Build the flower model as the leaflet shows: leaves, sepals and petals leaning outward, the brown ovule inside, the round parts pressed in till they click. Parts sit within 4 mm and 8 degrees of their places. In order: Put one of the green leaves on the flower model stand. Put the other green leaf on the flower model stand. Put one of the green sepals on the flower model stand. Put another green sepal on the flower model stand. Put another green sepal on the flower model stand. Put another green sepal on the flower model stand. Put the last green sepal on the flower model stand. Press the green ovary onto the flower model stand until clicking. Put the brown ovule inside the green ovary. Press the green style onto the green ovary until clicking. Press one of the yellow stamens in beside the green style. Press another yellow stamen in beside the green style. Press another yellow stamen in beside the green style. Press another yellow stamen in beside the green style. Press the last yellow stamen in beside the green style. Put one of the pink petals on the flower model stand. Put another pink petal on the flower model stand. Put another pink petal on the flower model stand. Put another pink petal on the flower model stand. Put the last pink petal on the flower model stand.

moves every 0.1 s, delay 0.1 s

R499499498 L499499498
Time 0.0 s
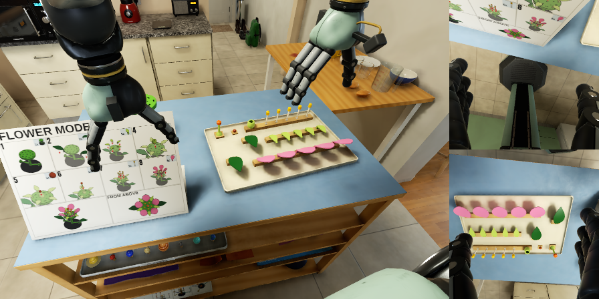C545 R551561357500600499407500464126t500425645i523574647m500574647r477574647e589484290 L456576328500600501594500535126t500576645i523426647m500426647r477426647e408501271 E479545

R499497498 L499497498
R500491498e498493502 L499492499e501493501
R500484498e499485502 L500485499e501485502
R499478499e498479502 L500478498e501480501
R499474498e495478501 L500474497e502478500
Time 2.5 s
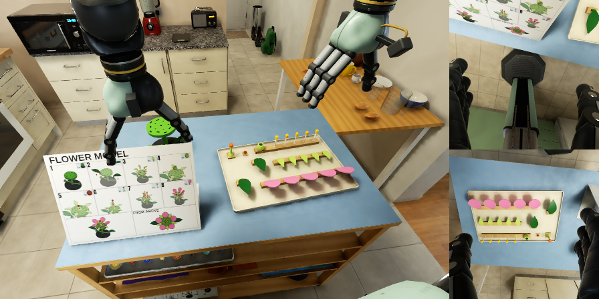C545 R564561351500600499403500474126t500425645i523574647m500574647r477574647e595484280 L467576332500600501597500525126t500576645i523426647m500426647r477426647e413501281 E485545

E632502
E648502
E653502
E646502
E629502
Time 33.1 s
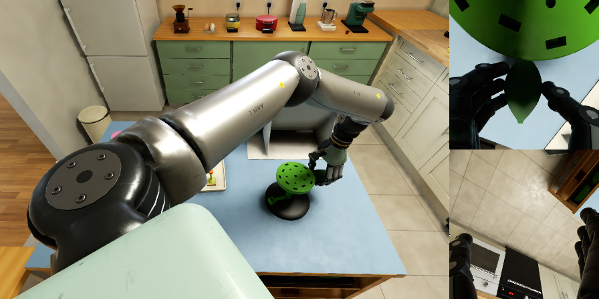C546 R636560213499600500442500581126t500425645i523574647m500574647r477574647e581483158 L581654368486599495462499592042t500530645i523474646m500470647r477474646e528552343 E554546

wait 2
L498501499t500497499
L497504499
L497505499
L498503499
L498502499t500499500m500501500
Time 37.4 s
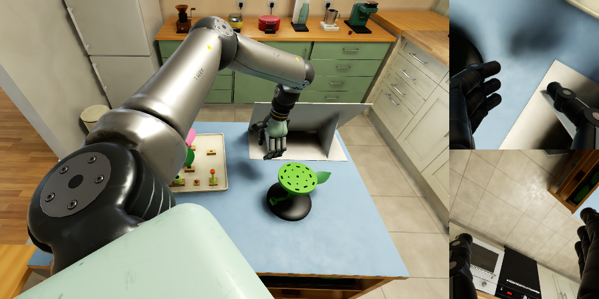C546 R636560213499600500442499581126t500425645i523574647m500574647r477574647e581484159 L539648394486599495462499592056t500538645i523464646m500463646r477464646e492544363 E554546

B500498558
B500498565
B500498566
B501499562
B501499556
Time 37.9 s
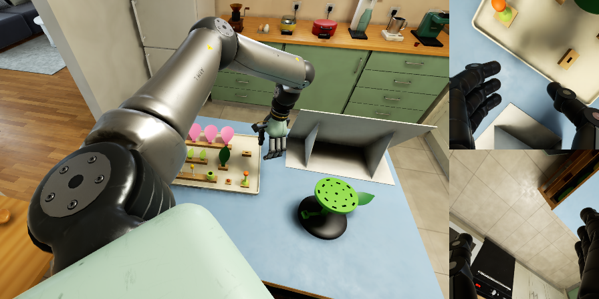C546 R636560213499600500442500581126t500425645i523574647m500574647r477574647e581483158 L539648394486599495462499592056t500538645i523464646m500463646r477464646e493544362 E554546

B500499544
B500499528
hold
hold
L500498498
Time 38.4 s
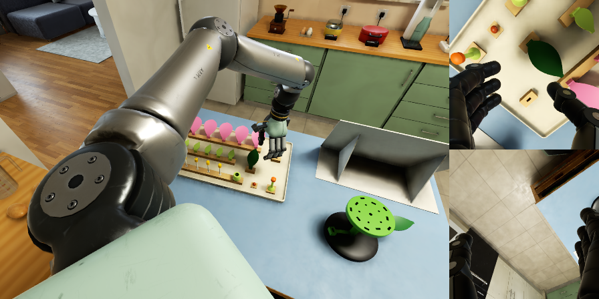C546 R636560213499600500442500581126t500425645i523574647m500574647r477574647e582483158 L540648394486599495462500592056t500538645i523464646m500463646r477464646e493544362 E554546

hold
hold
hold
E497500
E479502
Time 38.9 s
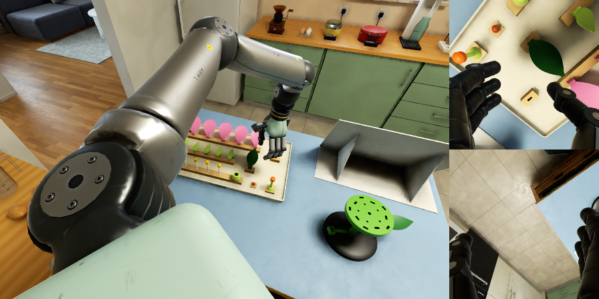C546 R636560213499600500442500581126t500425645i523574647m500574647r477574647e581483158 L539648394486599495462499592056t500538645i523464646m500463646r477464646e493544363 E554546

E451505
E428507
E424507
E442505
hold
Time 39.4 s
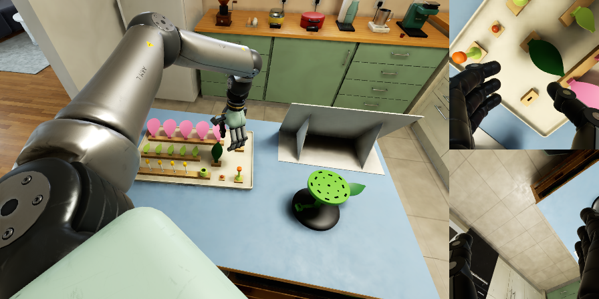C547 R636560248499600500423500564126t500425645i523574647m500574647r477574647e596483181 L497648399488599492440499580056t500538645i523464646m500463646r477464646e460543357 E540547

hold
hold
hold
hold
hold
L495497499500491500500
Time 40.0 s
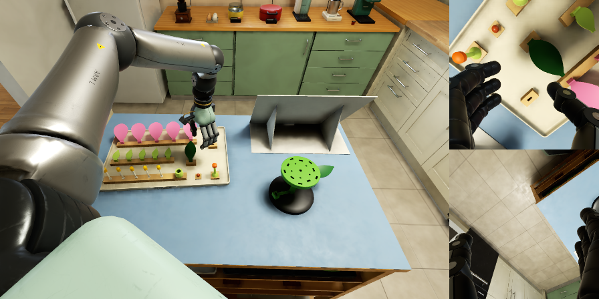C548 R633560263499600500416500555126t500425645i523574647m500574647r477574647e601483192 L478648398489599490431499573056t500538645i523464646m500463646r477464646e445543352 E534548

L490497500500480500500
L484503501499470500500
L481510501499463501500
L481514501499462501500
L483516501499465500500
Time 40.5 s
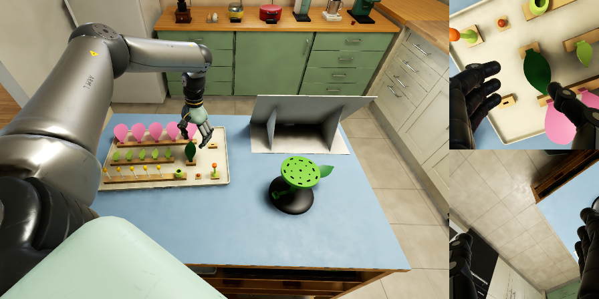C548 R633560263499600500416500555126t500425645i523574647m500574647r477574647e602483193 L471650399494599485405499531056t500538645i523464646m500463646r477464646e441547352 E534548

L486516500500472500500
L490514499500482500500
L495509499500491500500
hold
hold
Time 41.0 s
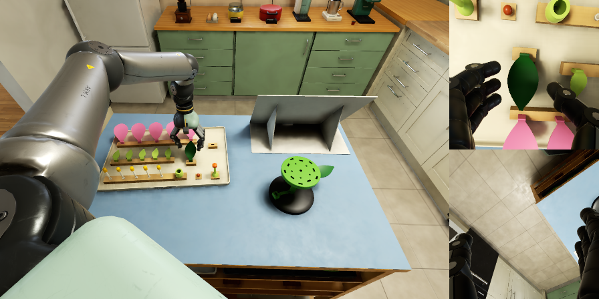C548 R633560263499600500416500555126t500425645i523574647m500574647r477574647e602483192 L466658400501598482400500494056t500538645i523464646m500463646r477464646e436555351 E534548

L500498498
hold
L499500499
L499505499500499500500
L499510499
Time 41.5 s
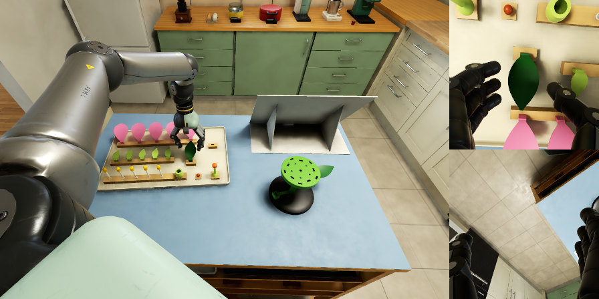C548 R633560263499600500416500555126t500425645i523574647m500574647r477574647e602483193 L466658400501598483400500494056t500538645i523464646m500463646r477464646e436555351 E534548

L500512498
L500512498
L500509499
L499505499
hold
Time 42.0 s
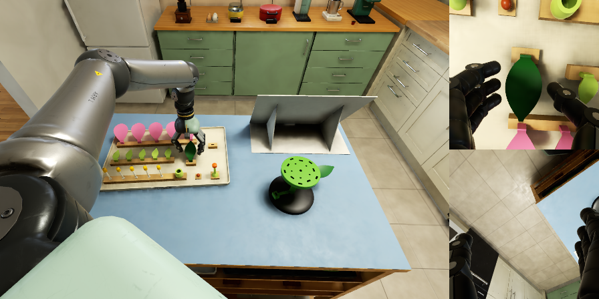C548 R633560263499600500416500555126t500425645i523574647m500574647r477574647e601483192 L466664400501598482400500493056t500538645i523464646m500463646r477464646e438558351 E534548

hold
Lt500498500i500501500m500502500r500501500
L500499498t500495500i500505500m500505500r500505500
hold
Lt500495500i500505500m500505500r500505500
Lt500495500i500504500m500505500r500504500
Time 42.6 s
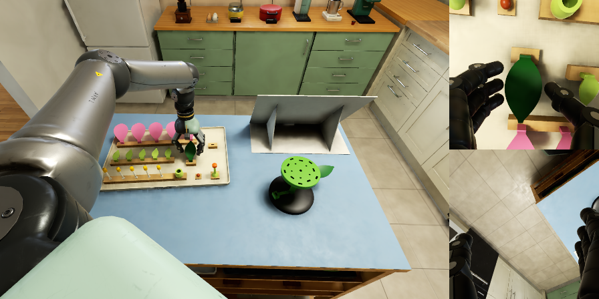C548 R633560263499600500416500555126t500425645i523574647m500574647r477574647e602483193 L466664400501598482400500493049t500534645i523468646m500467647r477468646e438559351 E534548

Lt500498500i500501500m500501500r500501500
Lt500495499i500502500m500503500r500502500
Li500502500r500502500
L500498499t500495499i500503500m500504499r500503500
L500494499
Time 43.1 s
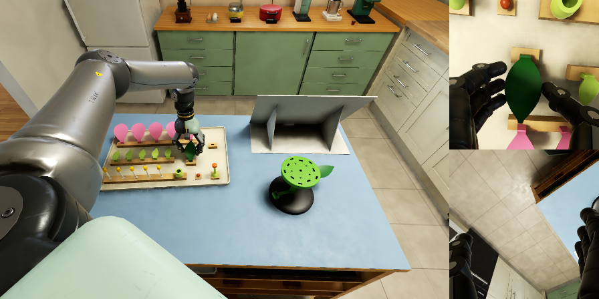C548 R633560263499600500416500555126t500425645i523574647m500574647r477574647e602483193 L466664400501598482400500493043t500530644i523471646m500469647r477471646e438559351 E534548

L500490499i500502500m500505499r500502500
L500485498t500496500e500490501
L500483498m500506499
L500488498i500501500r500501500
Lt500495499
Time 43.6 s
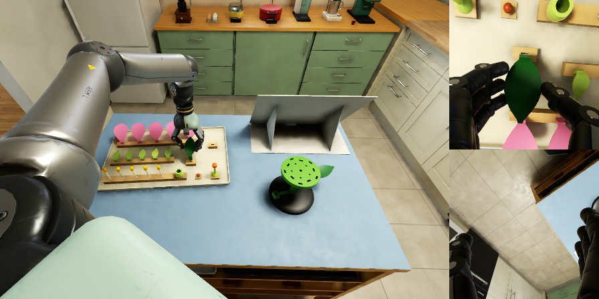C548 R633560263499600500416500555126t500425645i523574647m500574647r477574647e602483193 L466658400501598483400500493042t500529645i523473646m500469647r477474646e436555351 E534548

hold
Lt500497500m500505500
L500497498500501500500t500498500i500499500m500504500r500499500
L503490493500507500500t500499500
L508483487500515500500
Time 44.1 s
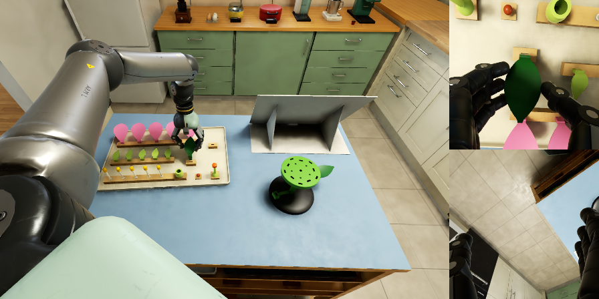C548 R633560263499600500416500555126t500425645i523574647m500574647r477574647e601483192 L466657399501598482400500495043t500530645i523474646m500469647r477474646e436554351 E534548

L515483479500526500500m500504499
L520486473500535499500i500499500r500499500
L523490470500541499500
L524492470500543500500e510485501
L524494471500544500500t500497499i500501500m500505499r500501500e513484501
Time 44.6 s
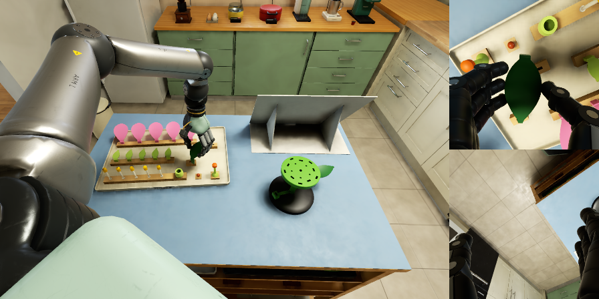C548 R633560263499600500416500555126t500425645i523574647m500574647r477574647e602483193 L476651387491599486415500553043t500530645i523473646m500470647r477473646e435547351 E534548

L524495472500543499500t500496499e514487501
L523496472500543499500e514490501
L523496473500543499500e516490501
L523497475499544499500e517491501
L523497476499543499500t500497499m500504499e517489500
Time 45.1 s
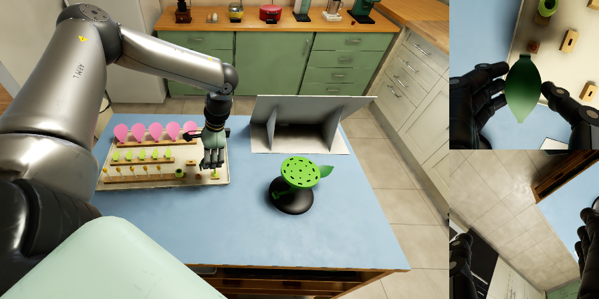C548 R633560263499600500416500555126t500425645i523574647m500574647r477574647e602483193 L488649373484599497481500598042t500530645i523474646m500470647r477474646e441540351 E534548

L523498477499542499500e513498501
L523498478500543498500t500498499e510502501
L522498479499543498500t500498500m500505499
L522498480499543499500t500497500m500506499
L522499480500543499500t500495499i500501500r500501500e512503501
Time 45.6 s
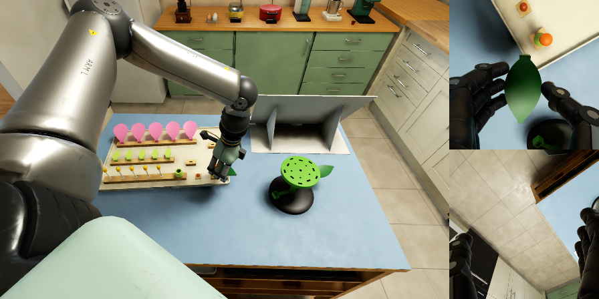C548 R633560263499600500416500555126t500425645i523574647m500574647r477574647e601483193 L501647361489599508559500581043t500530645i523474646m500470647r477474646e447537351 E534548

L523499481500544499500e508507502
L522499483499543499500m500505499e509503501
L522500484499543499500t500497499e509505501
L522500485499543499500t500498500i500499500m500504500r500499500e507506501
L522500486499543499500
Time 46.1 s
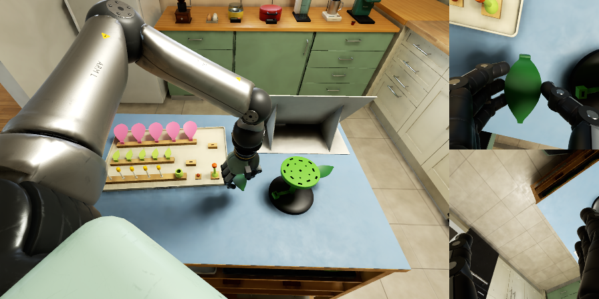C548 R633560263499600500416500555126t500425645i523574647m500574647r477574647e601483193 L514648352499599513599500511042t500529645i523474646m500469647r477474646e452538352 E534548

L522500487499543500500t500499500
L522500488499544500500
L522501489499544499500i500499500r500499500
L522502491499542499500e515496498
L520503493499539500500t500497500
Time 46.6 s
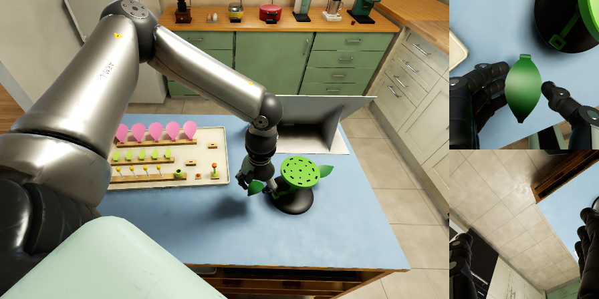C548 R633560263499600500416500555126t500425645i523574647m500574647r477574647e601483193 L527648346508599509576500435043t500530645i523473646m500470647r477473646e458538351 E534548

L517503494499533500500t500496499i500501500m500505499r500501500
L511507496500523499500t500495499
L506510498500515499500t500496499
L502507499m500504499
L499502500500502500500t500498500
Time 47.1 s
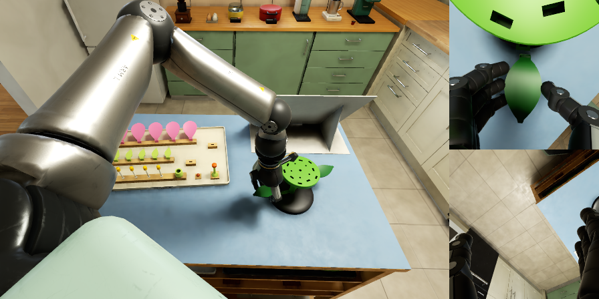C548 R633560263499600500416500555126t500425645i523574647m500574647r477574647e601483193 L534652343511599504538499408042t500530645i523474646m500470647r477474646e465538351 E534548

L499499500i500499500r500499500
Lt500499500m500504499
hold
hold
Lt500497499m500504499
L498500500t500496499i500501500r500501500
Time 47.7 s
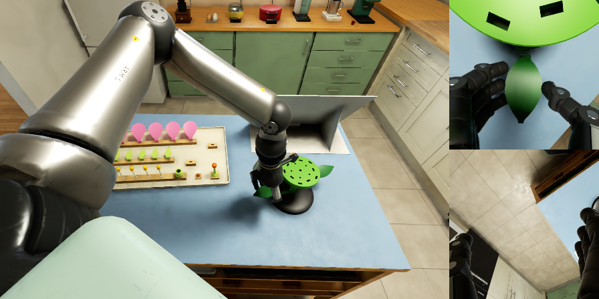C548 R633560263499600500416500555126t500425645i523574647m500574647r477574647e601483193 L534652344511599504537499407043t500531645i523473646m500470647r477473646e466538351 E534548

Lm500505499
Lt500495499
Lt500496499
Lm500504499
L500499500t500498499
L502500502500500499500t500498500i500499500r500499500
L504501503
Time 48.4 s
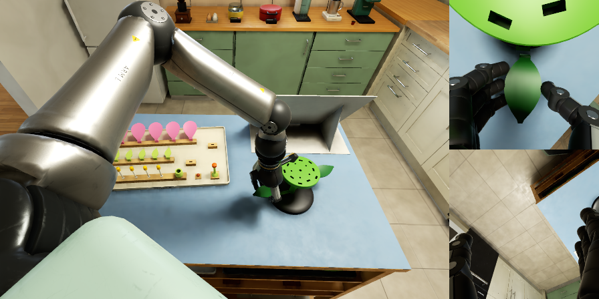C548 R633560263499600500416500555126t500425645i523574647m500574647r477574647e601483193 L534653344511599504537499407042t500530645i523474646m500469647r477474646e466539351 E534548

L505501504500500499500t500496499i500501500m500506499r500501500
L504500503t500495499
L501501501501500499500
Lm500505499
L498502499t500497500i500499500m500504500r500499500
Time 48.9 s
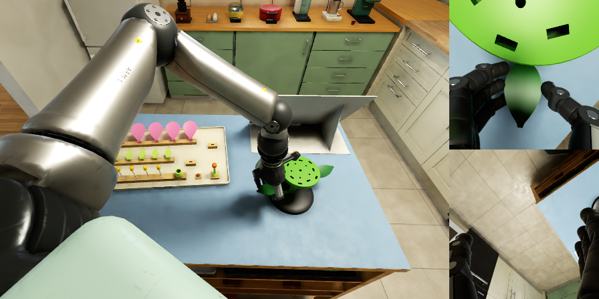C548 R633560263499600500416500555126t500425645i523574647m500574647r477574647e601483193 L537653346513599504537499407042t500530645i523474646m500470647r477474646e467539351 E534548

L499503499t500498500
L499505500
L500504500i500499500m500504499r500499500
Lt500499499
L499500499
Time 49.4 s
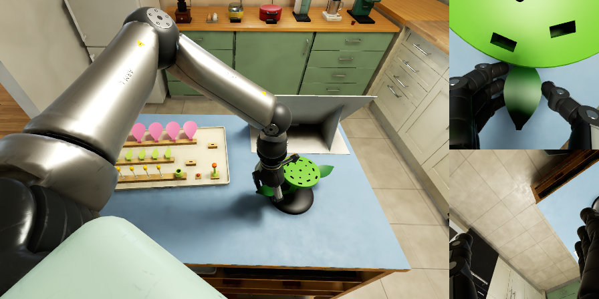C548 R633560263499600500416500555126t500425645i523574647m500574647r477574647e601483193 L537655346513599505537499407042t500530645i523474646m500470647r477474646e467541351 E534548

Lm500501500
Lt500501500i500499500m500499500r500499500
hold
hold
hold
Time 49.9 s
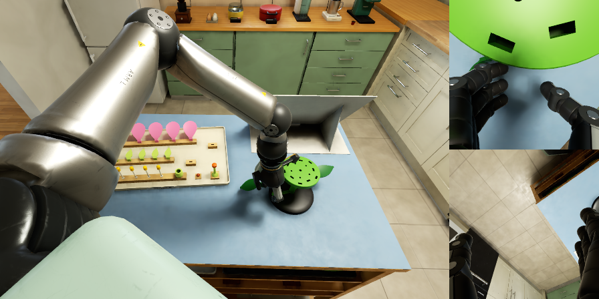C548 R633560263499600500416500555126t500425645i523574647m500574647r477574647e601483193 L537656346513599505537499407039t500529644i523473646m500472646r477473646e467541351 E534548

hold
hold
hold
hold
hold
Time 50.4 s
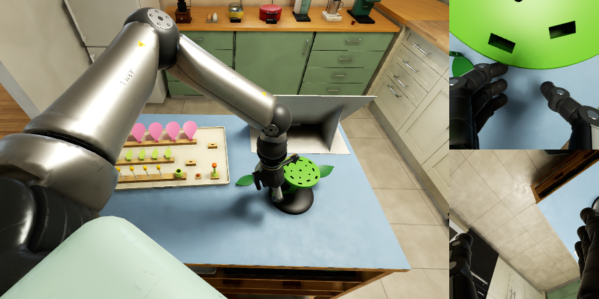C548 R633560263499600500416500555126t500425645i523574647m500574647r477574647e601483193 L537656346513599505537499407040t500529644i523472646m500472646r477472646e467541351 E534548

hold
Lt500503502i500495502m500497502r500494502
Lt500515505i500477504m500485504r500477504
Lt500529504i500448496m500474503r500448496
Lt500539499i500440486m500463499r500440486
Lt500532497i500452481r500452481
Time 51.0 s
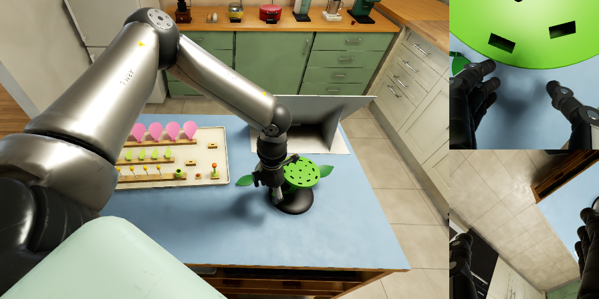C548 R633560263499600500416500555126t500425645i523574647m500574647r477574647e601483193 L537656346513599505537499407067t500542649i523448650m500458650r477447650e467541351 E534548

Li500477488
Li500488491m500491498r500489491
Lt500505498r500495496
Lm500498499
L494496501500492500500t500499499m500504500e493506502
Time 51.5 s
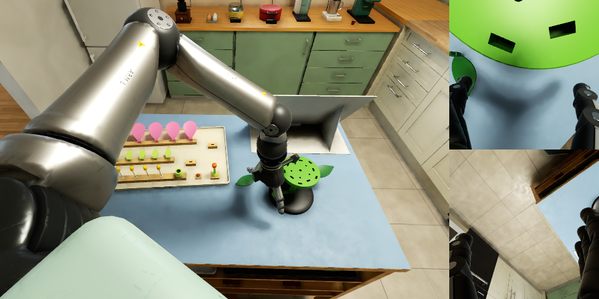C548 R633560263499600500416500555126t500425645i523574647m500574647r477574647e601483193 L537656346513599505537499407126t500573646i523400631m500427647r477400632e467541351 E534548

L486492503500479500500t500495499m500508499e483510504
L480493506501469500500t500491500m500509500e483507503
L478498508502463500500t500490500m500510500
L480501509502459500500t500490500m500510500
L482503509502458501500t500492500m500511500
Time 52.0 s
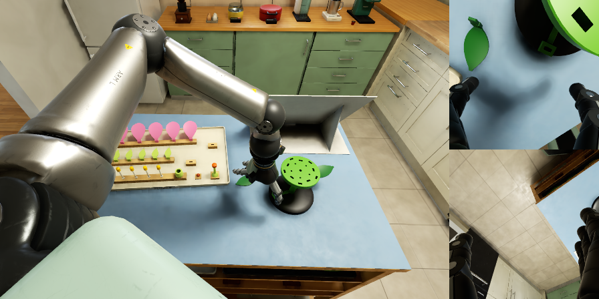C548 R633560263499600500416500555126t500425645i523574647m500574647r477574647e601483193 L530653348510599510572500431110t500565645i523400631m500438647r477399631e460544352 E534548

L484504509502459502500t500494499m500511499
L487504510502459502500t500494500m500511500
L489503511502458501500t500493500m500511500e508507500
L492503511501458501500t500492499m500511500e512502499
L494504513501458502500t500491500m500511500e517503498
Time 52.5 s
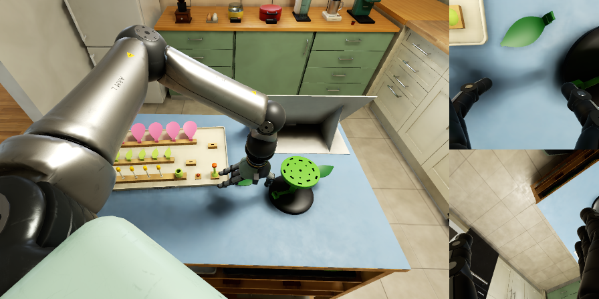C548 R633560263499600500417500555126t500425645i523574647m500574647r477574647e601483193 L521656354497599516600502503083t500555645i523400631m500454647r477399631e460549352 E534548

L496504513501459502500t500491500m500511500e516508498
L499503514501459502500t500491500m500512500
L500504514501458502500t500491500m500512500e518508497
L503504514501459502500t500491500m500512500e523501496
L505503516500459501500t500491500m500505500e522503496
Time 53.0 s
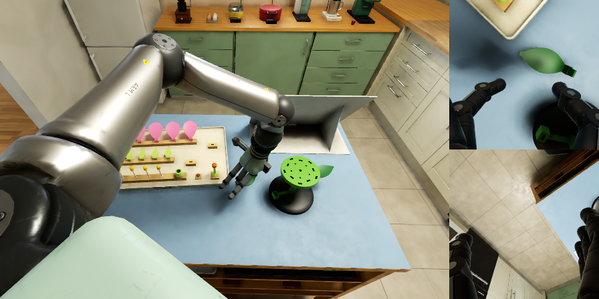C548 R633559263499600500416500555126t500425645i523574647m500574647r477574647e601483193 L520658362484598509568505573054t500543645i523400631m500472647r477399631e468551351 E534548

Re501499503 L508503516500459501500t500490500m500505500e522508495
L509506516500458501500t500489500e524509493
L512506517500458501500t500488500m500503500
L515503519500459501500t500494500
L513510515499463501500t500491497i500499499m500515495r500500499
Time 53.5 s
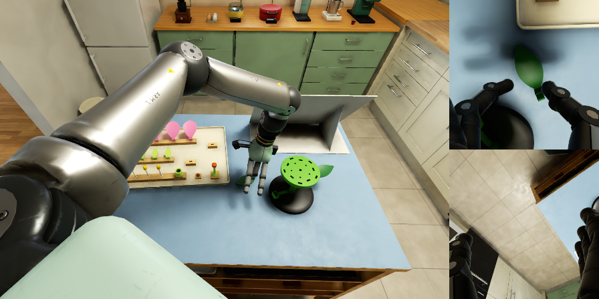C548 R633559263499600500416499555126t500425645i523574647m500574647r477574647e601483193 L525660371481598493496506600032t500529645i523400631m500480647r477399631e480555348 E534548

L511513512499472500500t500498500i500498498m500501500r500498498
L507510507500483500500t500496500m500497501r500498498
L502503502501493500500t500491498i500499499m500508497r500498498
Lt500497500i500496496m500497501r500496496
Li500496496r500496496
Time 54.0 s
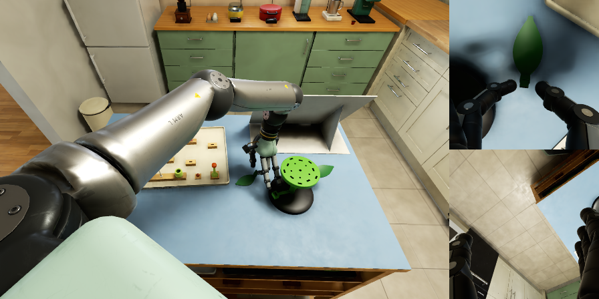C548 R633560263499600500416500555126t500425645i523574647m500574647r477574647e600483192 L530666376485597483452508588019t500522644i523401632m500485646r477401632e490565343 E534548

Lr500496496
hold
L499500499
hold
hold
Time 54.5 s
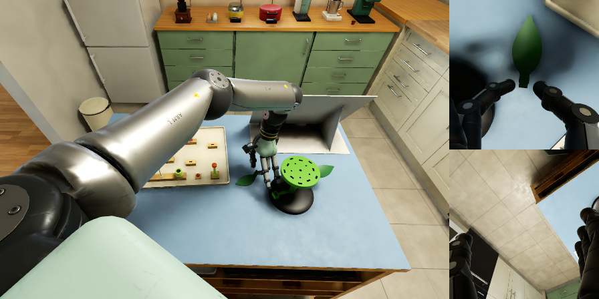C548 R633560263499600500416500555126t500425645i523574647m500574647r477574647e601483193 L531666376485598484453507588021t500520645i523400632m500481647r477401632e491565343 E534548

hold
hold
hold
L498499499
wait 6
L497499498
hold
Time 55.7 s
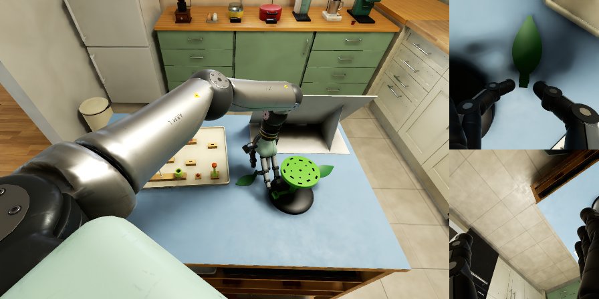C548 R633560263499600500416500555126t500425645i523574647m500574647r477574647e601483193 L531666376485598484453507588021t500520645i523400632m500481647r477401632e491565343 E534548

hold
hold
L498505498500499500500
L498510498
L498513498
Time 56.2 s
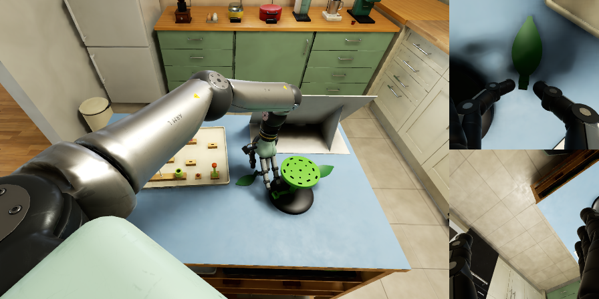C548 R633559263499600500416500555126t500425645i523574647m500574647r477574647e601483193 L530667376485598484452507587021t500520645i523400632m500481647r477401632e490565343 E534548

L498513499
L498510498
L498506498
L498502499
hold
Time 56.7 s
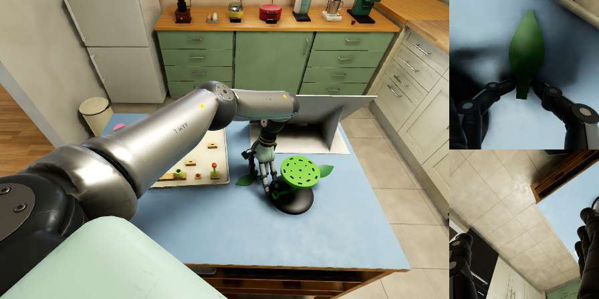C548 R633560263499600500416500555126t500425645i523574647m500574647r477574647e601483193 L530673376485598484452507587021t500520645i523400632m500481647r477401632e493570341 E534548

hold
Lt500499501i500497497m500502500r500496497
Lt500496501m500505500
Lt500495500m500506500
Lt500494500
Lt500496499i500497498m500506498r500501500
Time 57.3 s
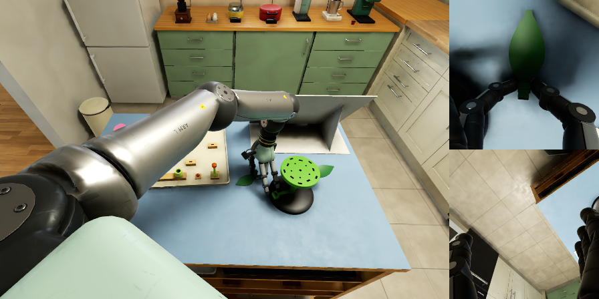C548 R633560263499600500416500555126t500425645i523574647m500574647r477574647e601483193 L530673376485598484452507587014t500517645i523401632m500486647r477398630e493570341 E534548

Lt500494498i500501500m500509496r500505504
Li500504503r500506505
Lt500494498i500506505m500509497r500506505
Li500506505r500506505
Li500507505r500507505
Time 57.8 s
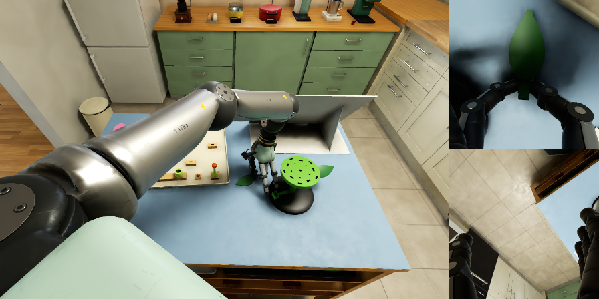C548 R633560263499600500416500555126t500425645i523574647m500574647r477574647e601483193 L530673376485598484452507587011t500516645i523404635m500487646r477404635e493570341 E534548

Li500504502
L498498498t500495498i500503502m500508497r500507504
L496492498t500496498i500503502m500506498r500506504
L495485497t500496499m500505499r500505503
L493480497t500497499i500500499r500501501
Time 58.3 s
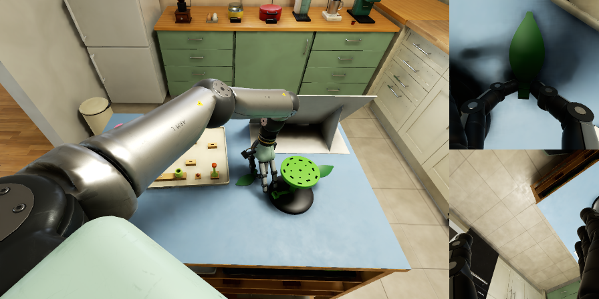C548 R633560263499600500416499555126t500425645i523574647m500574647r477574647e601483193 L530671376485598484452507587011t500516645i523411640m500487647r477411639e491569342 E534548

L492481495i500497498m500504498r500498499e487482508
L491481495i500496497m500504498r500497498e488480507
L490482493t500498499i500496497r500496497e487483507
L489484493i500496497m500504499r500496497
L487486493e485488506
